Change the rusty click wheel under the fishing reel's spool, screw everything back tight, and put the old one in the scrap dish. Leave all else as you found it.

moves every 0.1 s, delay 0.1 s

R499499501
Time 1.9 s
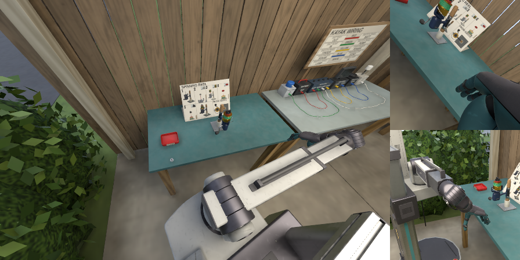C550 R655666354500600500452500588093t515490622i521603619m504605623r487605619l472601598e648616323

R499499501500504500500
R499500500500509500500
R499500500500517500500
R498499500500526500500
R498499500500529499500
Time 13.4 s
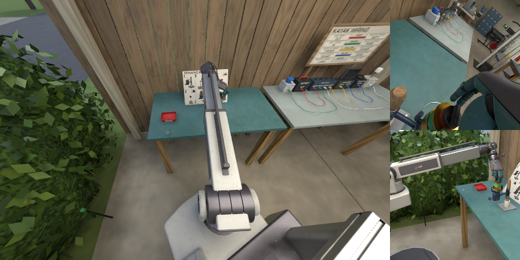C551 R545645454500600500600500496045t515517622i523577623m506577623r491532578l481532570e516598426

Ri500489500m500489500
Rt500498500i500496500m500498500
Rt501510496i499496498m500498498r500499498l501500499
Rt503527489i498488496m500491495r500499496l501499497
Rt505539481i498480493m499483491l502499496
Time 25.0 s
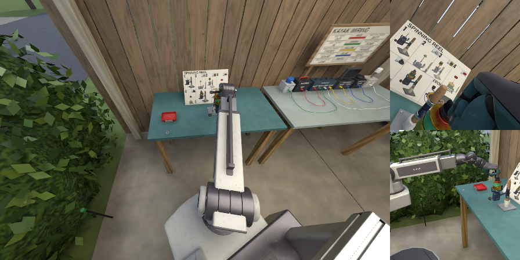C551 R545642450504595532512467594000t522545580i518546617m506537589r491532578l480532571e539606383

R510500513i501495498
R504500514
R497500513m500500498
R491500510
R485500507i500499499
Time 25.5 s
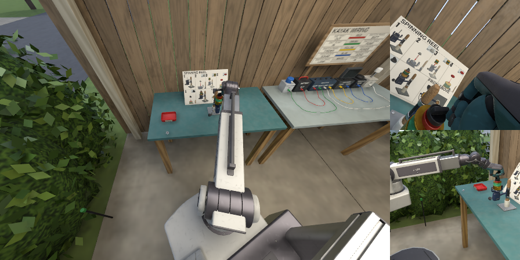C551 R549642455504595532512468594000t521544580i520541616m506537589r491532578l480532571e542606388

R482500502i499502500
R480500497i499503501
R481500492i499501500
R486500489i499499499
R493500487
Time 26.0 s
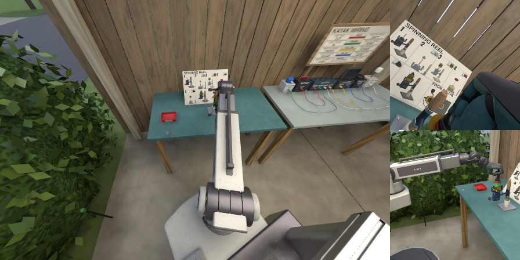C551 R542642455504595532512468594000t521545580i518550619m506537588r491532578l480532571e536606388

R501500488i501493497
R507500491i501491497
R512500495i501491496
R512500498i501495498
Ri501496498
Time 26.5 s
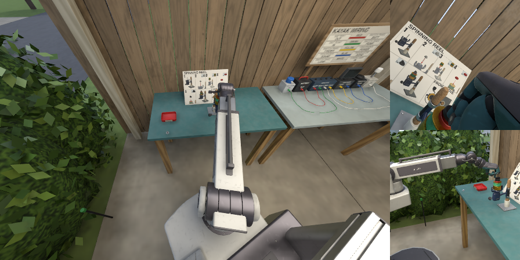C551 R543642450504595532512467594000t521545580i519543616m506537588r491532578l480532571e537606383

R502496501500501500500
R500490501500503500500i499500500
R499488502498508502500i499504503
R498492503496517504500i499506503
R498495505495526505500
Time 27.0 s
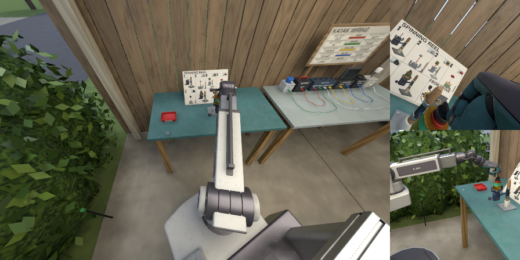C551 R545638450505595531518469593000t521545580i519542616m506537588r491532578l480532571e537603383

R498497506494532505500i499504501
R498497507493535506500i499503501
R498496507492536506500
R499496507492537506500
R499497506492537506500
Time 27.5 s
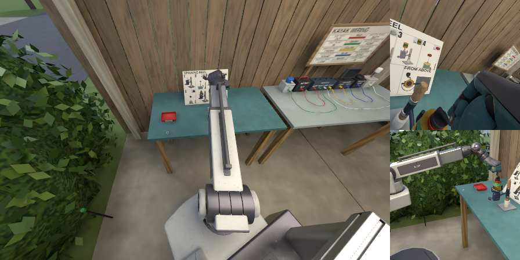C551 R545636452507598516570483570000t521544580i518549619m506537588r491532578l480532571e523596397

R499497506493534506500
R499498505494529505500
R499499504495520504500
R499499502497509502500
hold
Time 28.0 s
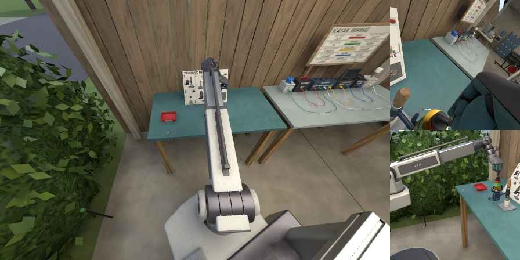C551 R544635454502600503597498522000t521545580i518549619m506537588r491532578l480532571e517590418

hold
hold
R500500502499505501500
R500500502498508501500
R500500502498505501500
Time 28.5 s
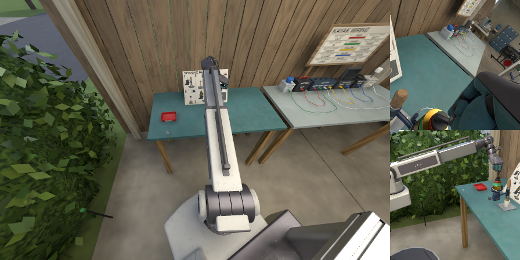C551 R544635454501600501599499516000t521545580i518549619m506537588r491532578l480532571e517589420

hold
R499500500500501500500
R499500500
hold
Ri500501500
Rt499500506i499508502m500501502
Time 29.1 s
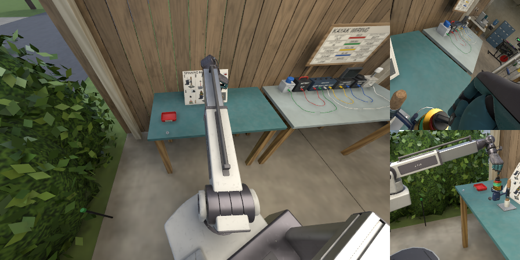C551 R544635454500600500599500513000t521545580i518549619m506537588r491532578l480532571e517589422

Rt497491525i500525504m499512518
Rt495467540i501537503m499532531l501500500
Rt495449534i506542498m500551530
Rt497457517i505526497m501550517l501500500
Rt498473502i505517496m501537504l501500500
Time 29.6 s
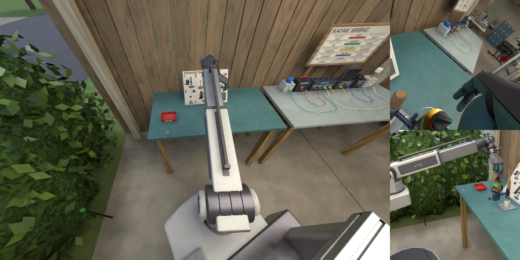C551 R544635454500600500599500513063t516507622i520593622m505577622r491532578l481532571e517589422

Rm501519499
hold
R500501500t500502500i501500500m500499500
R500506500t500507500i500496501m500493500
R500511500t500510500i500492502m500490500
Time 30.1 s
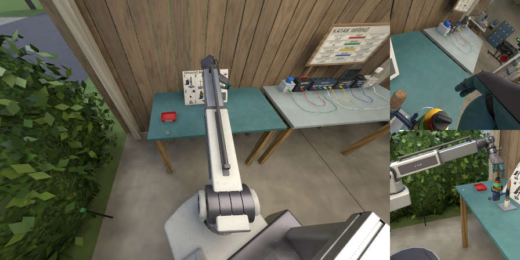C551 R544635454500600500599500513093t515492622i524603619m506603623r491532578l481532570e517589422

R499516500t500510500i500491503m500489500
R499519500t500510500i500493502m500489500
R500515501t500511500i500493502m500489500
R500510501t500510500i500492501m500489500
R500505500t500508500i500490501m500495500
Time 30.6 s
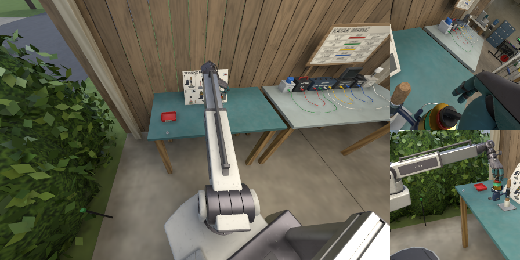C551 R544643454500600500599500513065t515508622i524591623m506585623r491532578l481532570e517596422

Rt500506500i500489500m500495500
Rt500505500i500496500
Rt500501500i500497500m500497500
Rt500499500i500498500
Rt500501500
Rm500498500
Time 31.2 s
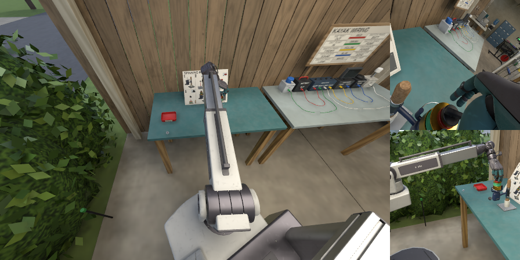C551 R544644454500600500599500513049t515515622i524579623m506578623r491532578l481532570e517597422

Rt501511498i499495500m500494499r500499497l501500498
Rt500501500i500499500m501500500r500499500l501500500
Rm500502500r500500501
hold
Ri500501500
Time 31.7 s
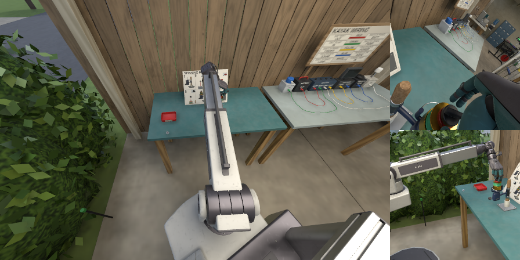C551 R544644454500600500599500513044t515519622i524577623m506577623r491531578l482532570e517597422

Rt500503500i500496500m500496500
Rt500507500i500492500m500492500
Rt500510500i500489500m500489500
Rt500504500i500494500m500495500
Ri500496500m500496500
Rt501514496i499492499m500494498r500499498l501500499
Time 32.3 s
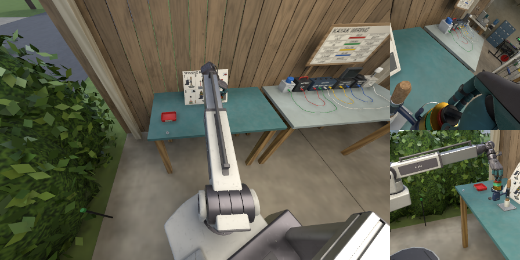C551 R544644454500600500599500513029t515525622i524568623m506568623r491531578l482532570e517597422

Rt503529489i498485496m500487495r500499496l501499497
Rt504534485i498482495m499484493l502499496
Rt503528488i498485496m499487494r500499496l502500496
R500499500t503527489i498485496m499486494r500499496l502500496
R500499500500489500500t502525491i497486497m500487496r500499496l501499496
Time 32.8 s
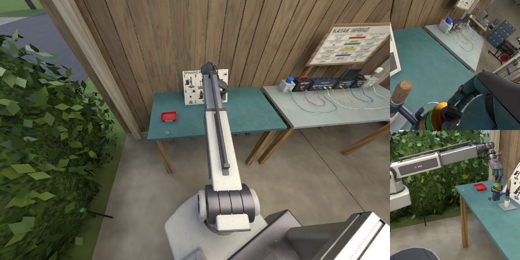C551 R544644454500600500599500513024t515527621i524566623m505567622r492530575l483531566e517597422

R500499500500470500500t502522492i498488497m500489496r500499496l501499496
R500499500500457500500t501519494i498490498m501491497r500499496l501500496
R500500500500453500500t500515496i499492498m501493498r500499496l501500497
R500500500500452500500t499512496i499493498m500494498r500499496l500500498
R499500500501452500500t499510498i499494499m500495499r500499496l500500498
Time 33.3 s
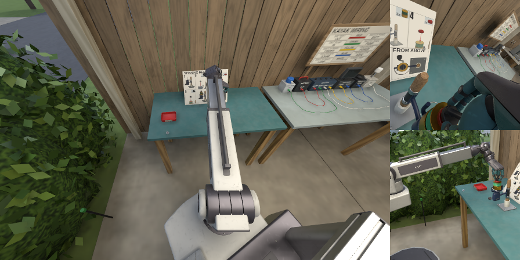C551 R544644454500600499578501563025t516526622i524566623m506567623r492529569l484530560e524597409

R500500500501452500500r500500496
R500500500501453501500t500513496i498492498m500493497l500501499
R500500500501457501500m500493497
R500500500501464500500t499511497i499493499m500494498r500501497
R500496500500476500500t499512497i499492499m500493498
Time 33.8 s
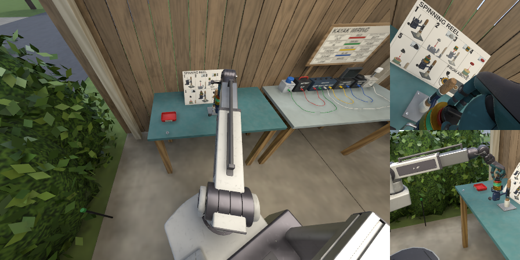C551 R544644454501600500502500600026t516526622i524566623m506567623r492528565l483531557e542597402

R500488500500489501500t500517495i499490498m500491497
R501484500t501516495
R500484501t501514496i499493498m500492497
R499489501t501513497m500493498
Rt501512497i498494499
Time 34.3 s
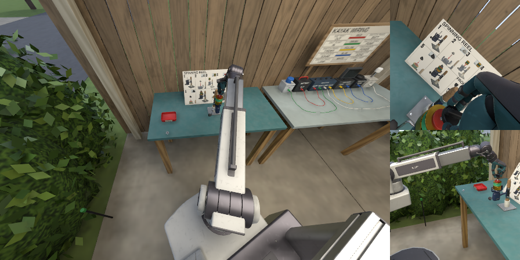C551 R545638454500600500480500598025t514526622i524566623m506567623r492529564l483531556e548592403

Rt502514496
hold
Rt502513497
R496498499t501511497i499494499m500494498
R489496496500501500500t501510497m500495498
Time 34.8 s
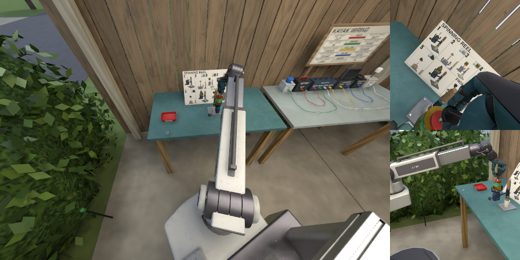C551 R544637454500600500481500598026t515526622i524566623m507567623r492529564l483531556e548591403

R478496491500503500500t501509497i499495499
R465498486500505500500t501509498
R457504483500506500500t501510498
R456512482499506500500t501513496i499493498m500494498
R461524484499506500500t501515496
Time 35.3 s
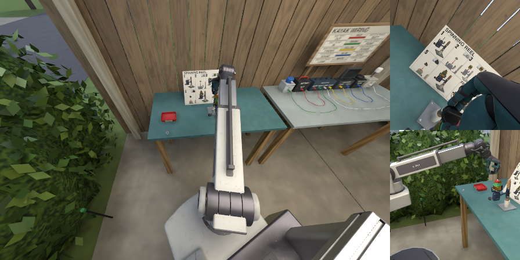C551 R530636448500600501487499599026t515525622i524566623m507567623r492529564l483531556e534591397

R469536488500505500500t501514496
R476544491500504500500t501516495i499492498m499492497
R482548493500503500500t501518494i499491498m499491497
R485549494500503500500t502519494i499490498
R485550494500503500500t502519494i498490498m500490497
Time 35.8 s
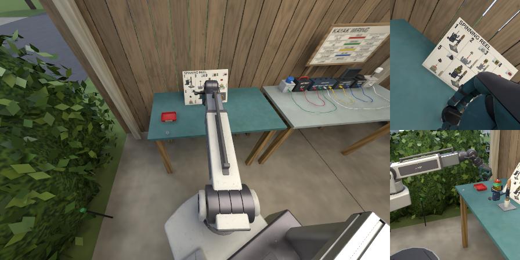C551 R515656442500600500496500600025t515526622i524566623m506567623r492529564l483531556e519608389

R485550494500503500500
R485550495500503500500
R487550496t501517495i499491498m500491497
R490550496500502500500t501516495m500492497
R493547497t501515495i499492498
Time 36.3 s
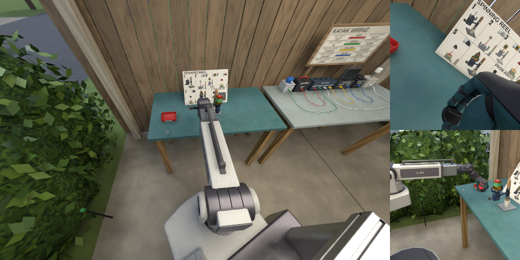C551 R507683439500600500501500600025t515526622i524566623m506567623r492529564l483531556e512630386

R496540499t501514496
R499531500i498493499m500493497
R500521501t501515496
R500512501t501516495
Rt501514496
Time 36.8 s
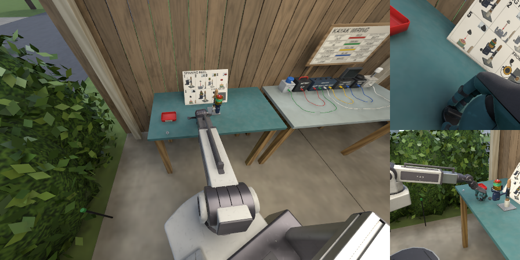C551 R505703438501600500502500600025t515526622i524566623m506567623r492529564l483531556e510647386

R500504500
hold
R500503501
R500502501t500506499i499496499m500496499r500500499
R500500501t499500500i500499500m500499500r500499500l499500500
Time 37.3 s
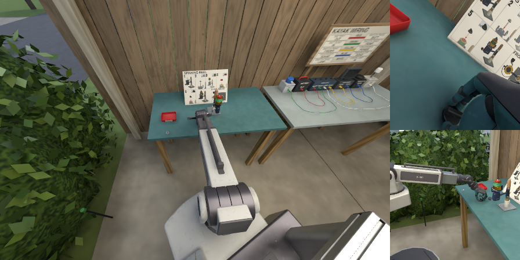C551 R505704438500600500502500600025t515527621i524566623m506567623r492529564l483531556e509647386

R500499501t500499500i500501500m500501500r499500500l500500499
Rr500501500l501500500
R500494501t500499500i500501500m500501500r500501500l501500500
R500485501i500501500m500501500
R502472501500501500500t500495500i500505500m500505500l500500501
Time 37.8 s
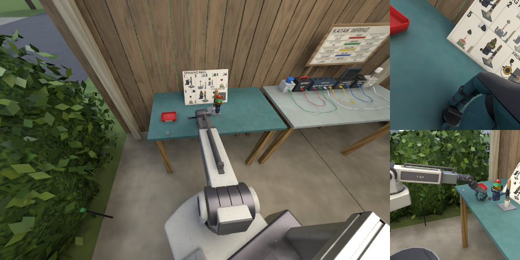C551 R505702438500600500502500600029t515524622i524568624m506569623r492529565l483531556e510646386

R505459502t500492500i500510500m500508500r500500503l500500506
R508450504t500489500i500512499m500510500r500499507l500500510
R511448505500501500500t500489500i500512499m500511500r499501510l500500506
R513448506t500489500i500511500m500511500l500501507
R514447507500501500500t500491500i500509500m500509500r499502505l500501506
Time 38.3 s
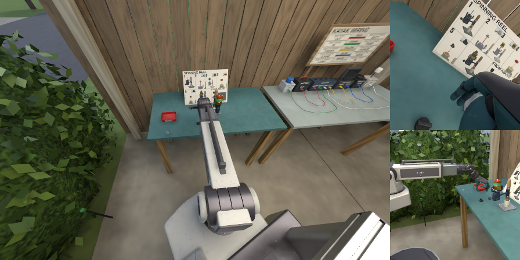C551 R509677439500600500504500600056t515512622i524583623m506582623r492529573l482531564e512628386

R515447508500502500500t500495500i500505500l500501502
R516447508r500501502l500501502
R518449509499502500500l500501502
R522452511
R530460514500502500500l500500502
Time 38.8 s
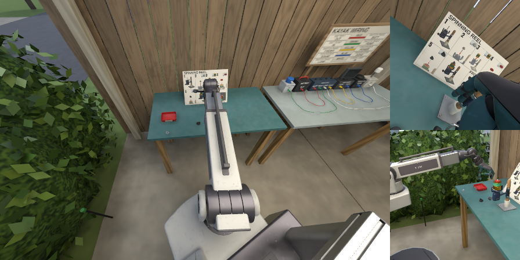C551 R518648443500600500507500600069t515505622i524590623m506589623r491531578l482532569e519604390

R540473518500503500500
R543486520500503500500
R541495519500503500500
R533500515
R522503511500501499500
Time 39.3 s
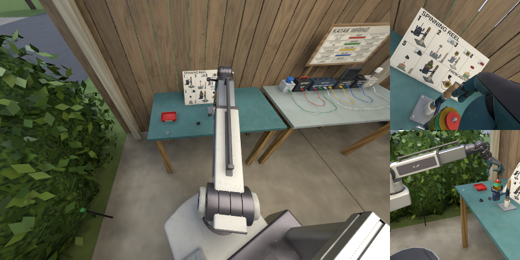C551 R539638452499600500512500599069t515505622i524590623m506589623r491532578l482532570e535592399

R512503506
hold
R500500501
hold
hold
R500508500
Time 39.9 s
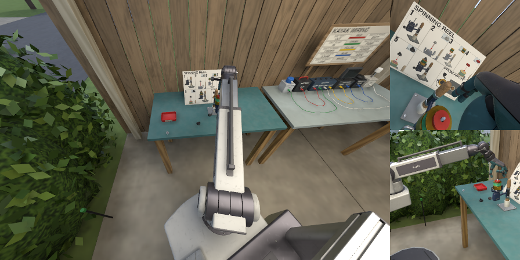C551 R544639454500600500513500599069t515505622i524590623m506589623r491532578l482532570e540593402

R500516500
R499521501
R499522501
R499520500
R500515500
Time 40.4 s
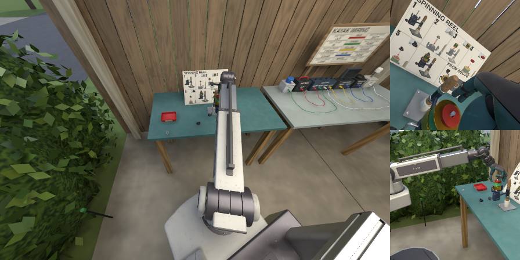C551 R544648454500600500513500599069t515505622i524590623m506589623r491532578l482532570e540600402

R500508501
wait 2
R499500500
Rt500501500m500499500
Rt500504500i500496500m500495500
Rt500504500
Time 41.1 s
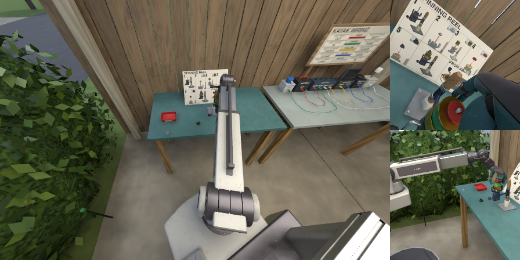C551 R544651454500600500513500599068t515506622i524590623m506589623r491532578l482532570e540603402

Rt500504500i500495500m500495500
R499500500t500503500i500494500m500495500
Ri500494500m500495500
Rt500502500i500494500m500495500
Rt500503500i500499500m500494500
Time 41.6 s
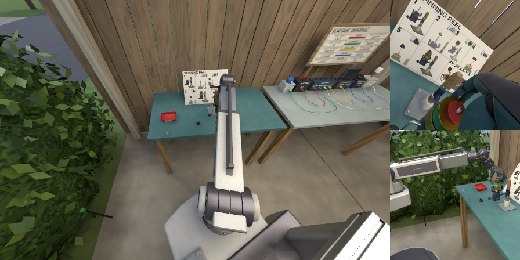C551 R544651454500600500513500599055t515511622i524581623m506580623r491532578l482532570e540603401

Rt500504500m500494500
Rt500504500m500499500
Rt500504500
Rt500501500i500498500m500497499
Rt500505499i499495500m500493498r500499497l501500499
Rt500508499i499494500m500492498r500499496l501499496
Rr500499496l502499496
Rm500493499r500499496l502499496
